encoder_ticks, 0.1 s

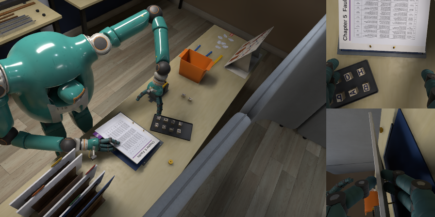R joints 11 14 -38 108 53 -25 136, 378 101 65, 49 85 -17, -7 -16 -98, 7, tips 0 -15 145, 12 8 146, -12 11 146. L joints 67 112 -73 127 -65 50 -145, 331 344 174, 9 -36 -93, -97 -22 -1, 126, tips 0 75 145, 12 -74 147, -12 -74 147. Torso joints 466. Base. Camera 870 -216 1152, -38 49 -78, 65 75 15
2178,2207,1621,3273,2650,1769,3592,7,0,-15,145,12,8,146,-12,11,146,2807,3321,1217,3495,1307,2615,396,126,0,75,145,12,-74,147,-12,-74,147,466,0,0,2048

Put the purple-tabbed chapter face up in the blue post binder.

2148,2132,1671,3290,2491,1621,3677,10,0,-15,145,12,8,145,-12,12,146,2806,3319,1216,3494,1306,2614,396,126,0,75,145,12,-74,147,-12,-74,147,467,0,0,2048
